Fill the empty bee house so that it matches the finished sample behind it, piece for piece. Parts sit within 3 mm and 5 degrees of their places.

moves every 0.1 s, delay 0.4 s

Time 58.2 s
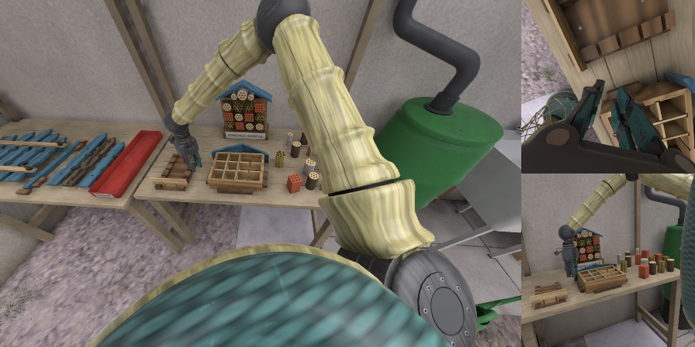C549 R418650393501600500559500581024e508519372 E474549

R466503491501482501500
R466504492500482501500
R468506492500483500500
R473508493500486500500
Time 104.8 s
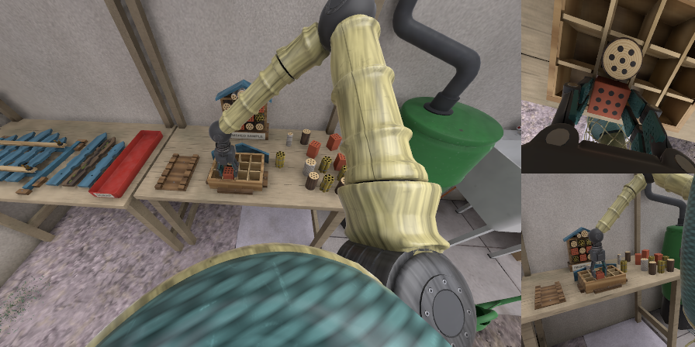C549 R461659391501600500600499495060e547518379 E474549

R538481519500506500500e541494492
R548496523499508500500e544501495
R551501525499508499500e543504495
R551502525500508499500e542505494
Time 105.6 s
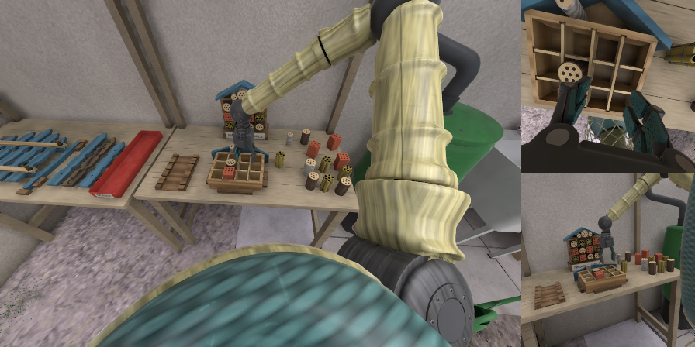C549 R484643402501600500598499482066e572511373 E474549

R550505524500508499500e534511491
R545508521500508500500e528510492
R538510518500506500500e521510494
R526512513501504499500e513510498
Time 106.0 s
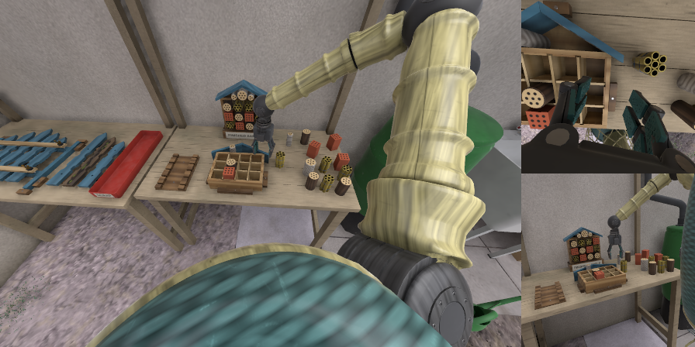C549 R509644414500600500595500469066e594515368 E474549

R514513507
R505509503
R501503501
hold
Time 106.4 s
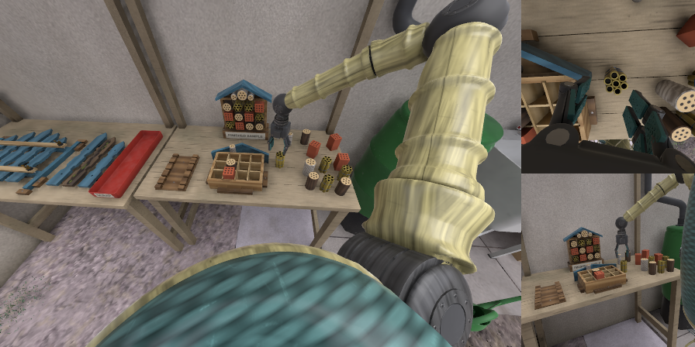C549 R524648422500600499592500461066e602519366 E474549

hold
hold
hold
R500500499
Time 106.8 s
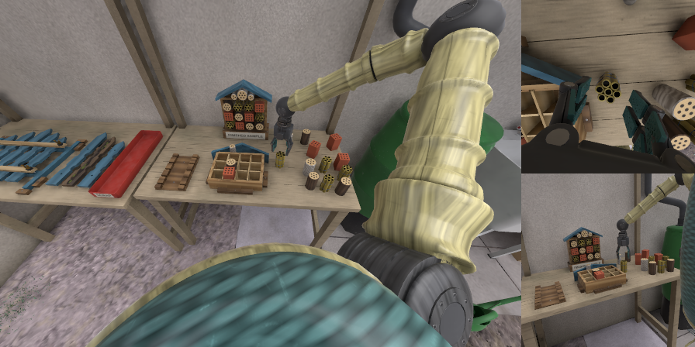C549 R527651423501600500592499460066e604521366 E474549

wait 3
R499504500
R499510500
R500518500
R500522500
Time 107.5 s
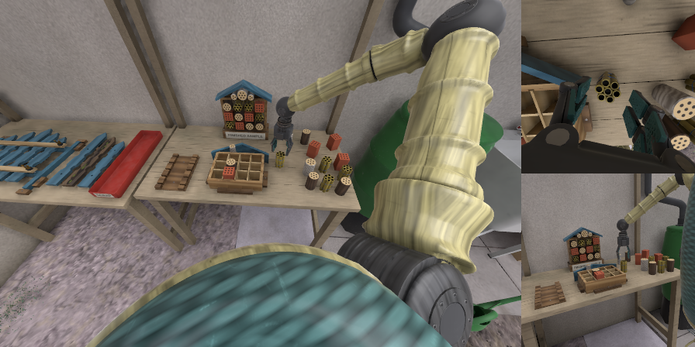C549 R527651423501600500592499460066e604521366 E474549

R500519499e496511507
R499512499e499508504
Re500504502
R499501500
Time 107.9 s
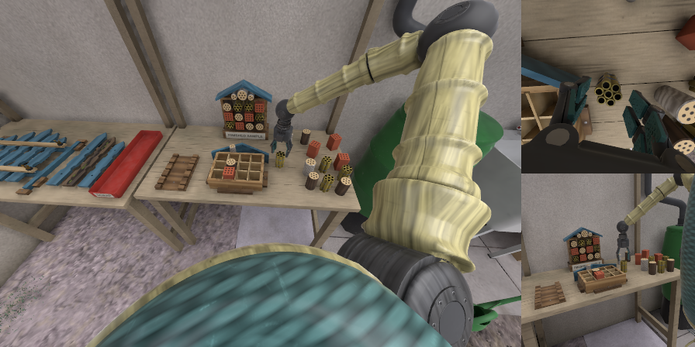C549 R527657423501600500592499460066e601523369 E474549

hold
R500500499500500500477
R500499499
hold
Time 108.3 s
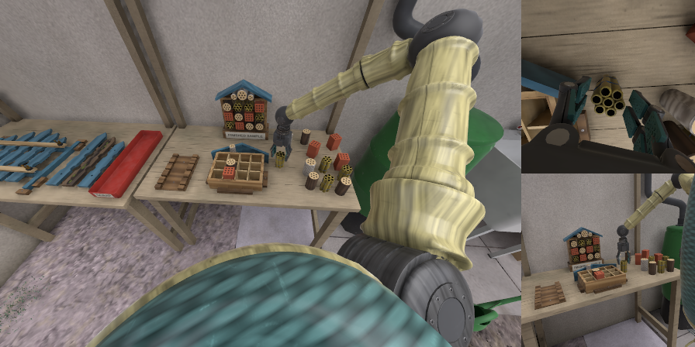C549 R527661423501600500592499460066e601526370 E474549

hold
hold
R500499500500500500494
hold
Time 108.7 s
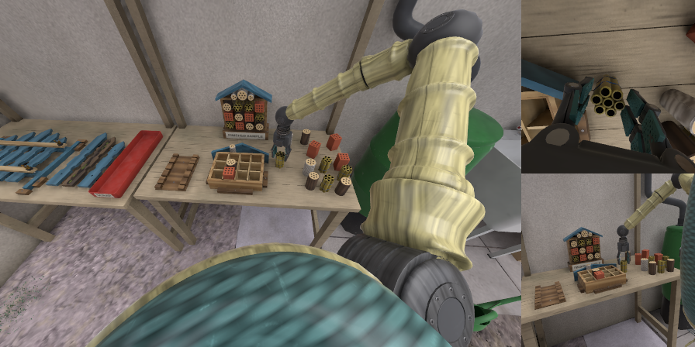C549 R527662423501600500592499460048e601526370 E474549

hold
R499500499
hold
hold
R499488500
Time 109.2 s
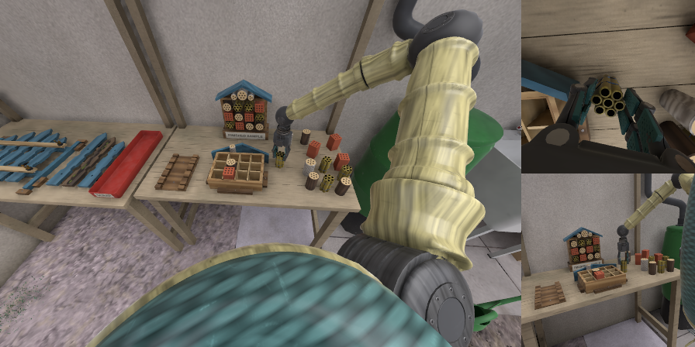C549 R527661423501600500592499460047e601526370 E474549

R498475500
R495461499e508484488
R491453498499499500500e506483488
R481452499499497500500e498481491
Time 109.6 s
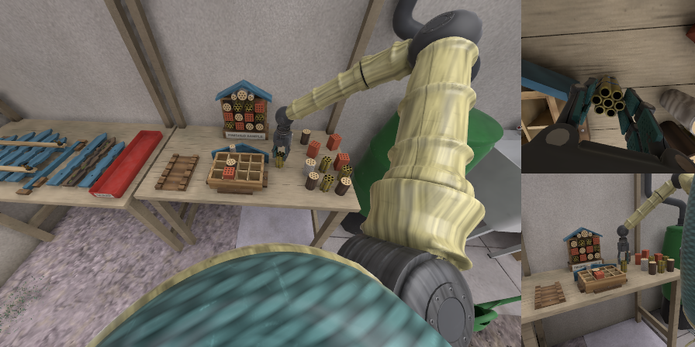C549 R527661423501600500592499460047e601526370 E474549

R470458500500495500500e487481497
R458473499500493499500e473486506
R449487498500492500500e463492513
R446498499500491500500e459497516
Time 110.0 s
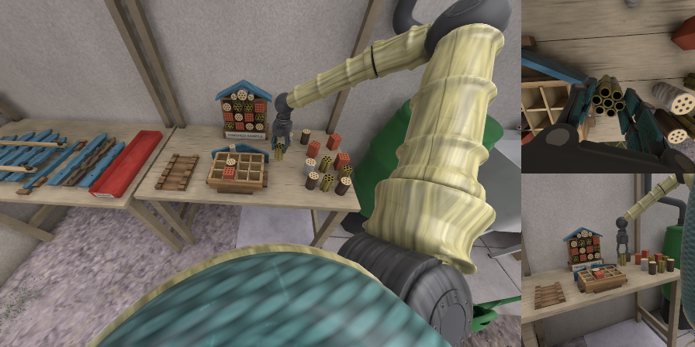C549 R522642423500600500592500462047e603517365 E474549

R446500499500491501500e457500516
R446501499500491501500e458502515
R446502498500491501500e458504514
R446503498500491500500e457505513
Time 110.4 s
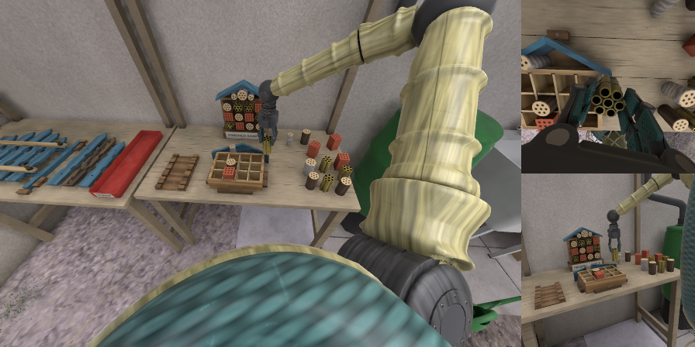C549 R506634423501600500596499471047e594513367 E474549

R449505498500491500500e458507512
R455507499501492501500e463508510
R464509499501494501500e471509508
R478509499
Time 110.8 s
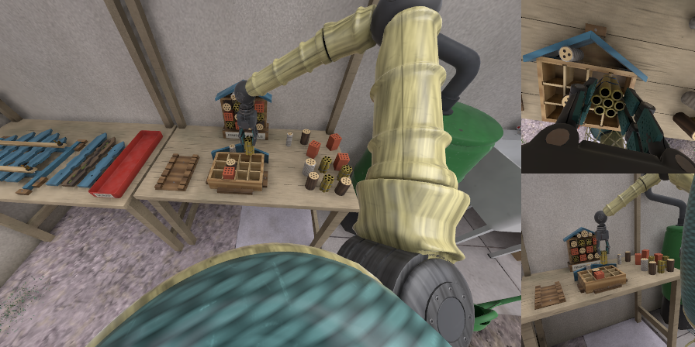C549 R480636422501600499599499486047e570514375 E474549

R488508499
R496506500
hold
hold
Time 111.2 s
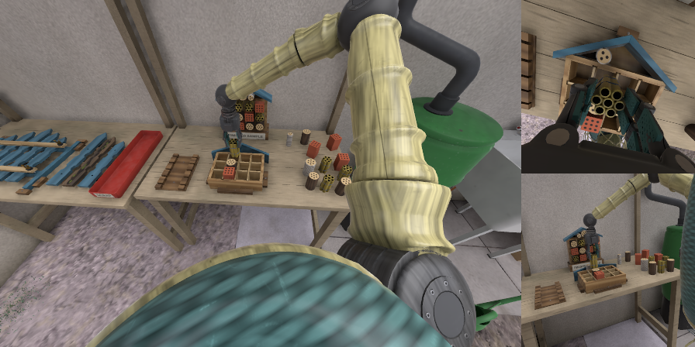C549 R465639422501600500600499494047e558517378 E474549

hold
hold
hold
hold
hold
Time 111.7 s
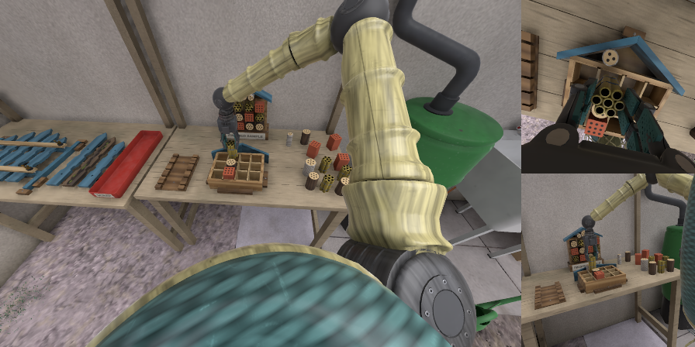C549 R463641422501600500600499494047e555519379 E474549

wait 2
R500502500
R501505499
R501509499
R500512499
R500515500
R499516500
R499516500e497510504
R500516499e497510504
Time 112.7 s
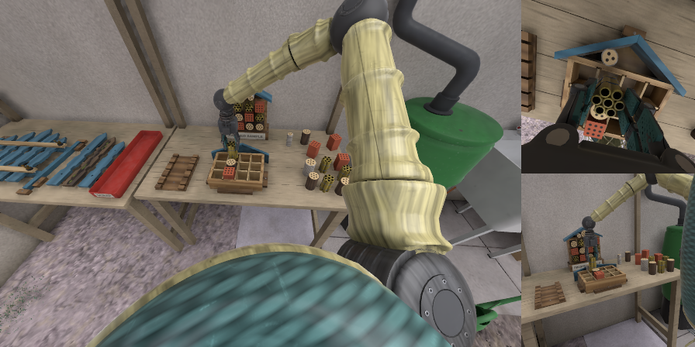C549 R463644421501600500600499494047e554520380 E474549

R501517499e497509504
R500516500e496507503
R499513500e496507503
R500510499e497506502
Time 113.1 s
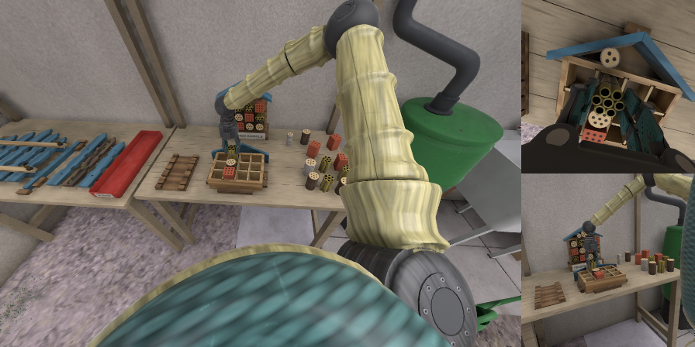C549 R463651422501600500600499494047e552524381 E474549

R500507499e499503501
R500505499e499503501
Re499502501
hold
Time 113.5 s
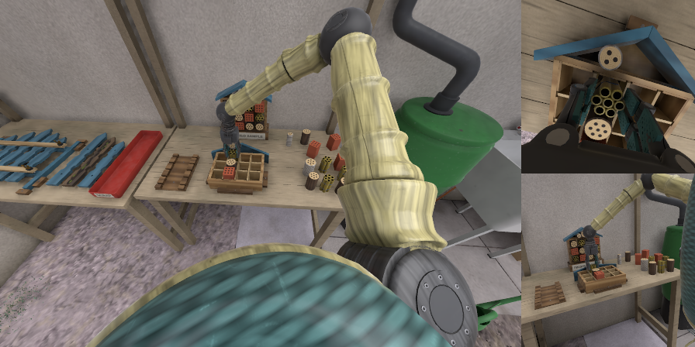C549 R463657421501600500600499494047e550527383 E474549

hold
hold
hold
R500500500500500500510
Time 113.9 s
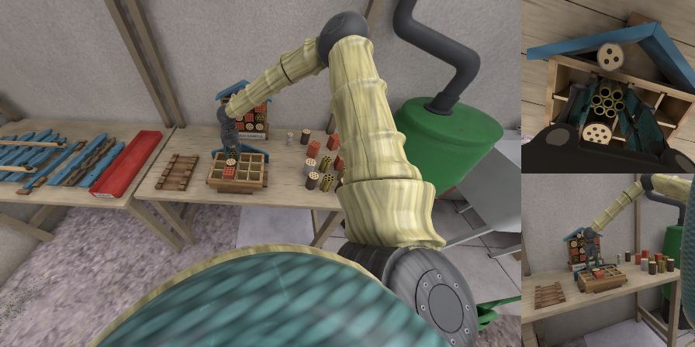C549 R463659421501600500600499494047e550528383 E474549

hold
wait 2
R500493499
R500482499
R502469501e511484493
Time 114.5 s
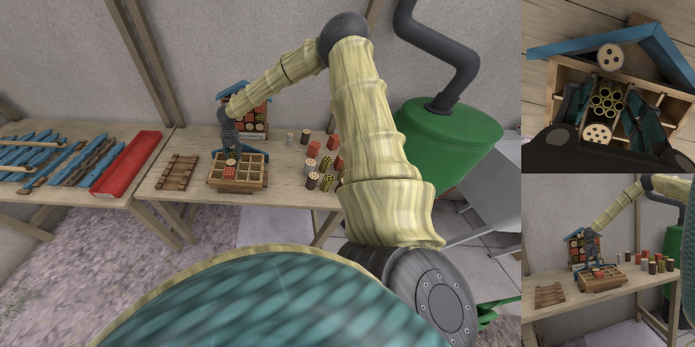C549 R463659421501600500600499494057e550528383 E474549

R507460504e517482492
R519464511500499500489e525485492
R535482520500497500500e532497496
R546497526500495500500e537507498
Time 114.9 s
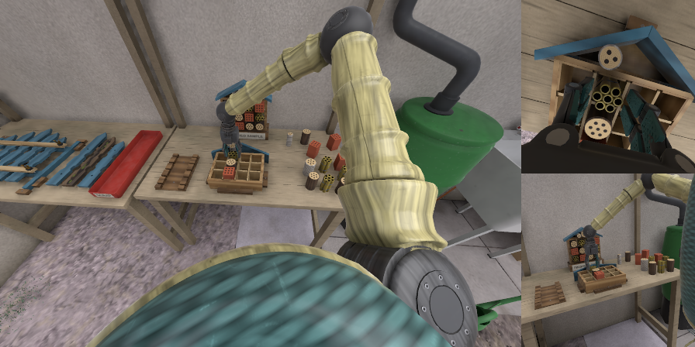C549 R463654421501600500600500494058e551526382 E474549

R549502529500495500500e537511499
R548502528500495500500e535511498
R548501527500495499500e533511497
R548502527500495499500e532513497
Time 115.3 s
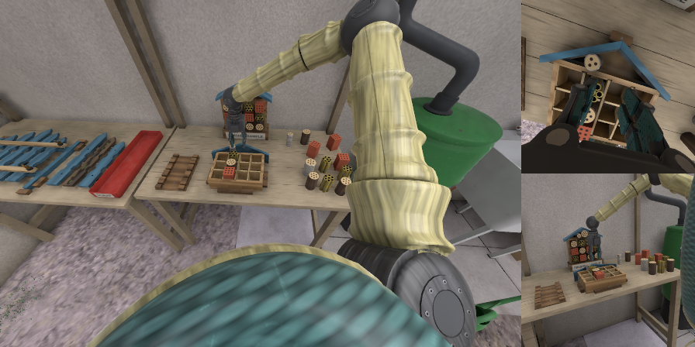C549 R474643428500600500600500497047e561520380 E474549

R547502527500495500500e530513497
R549503528500495500500e528511496
R548503527500495499500e525512496
R548502527501495499500e524513496
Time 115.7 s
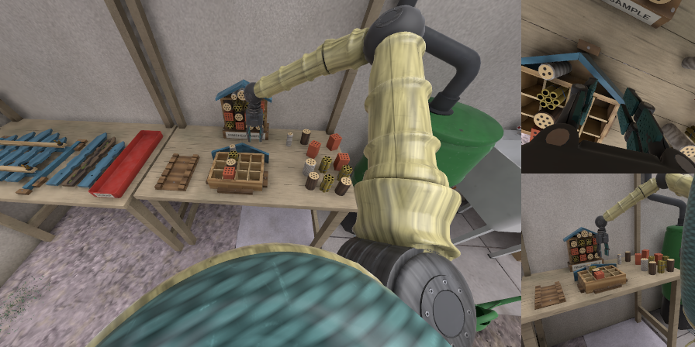C549 R497644441500600500600500506046e580527378 E474549

R547501527501495500500e522513496
R548501527500495500500e520513496
R547502526500495499500e517514497
R542504524501496499500
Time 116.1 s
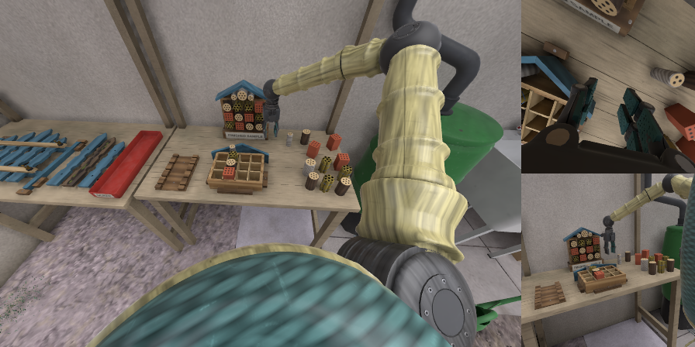C549 R515645452500600499599500513047e589531377 E474549

R535507520501497500500
R523510513500498500500
R512512507
R504510502
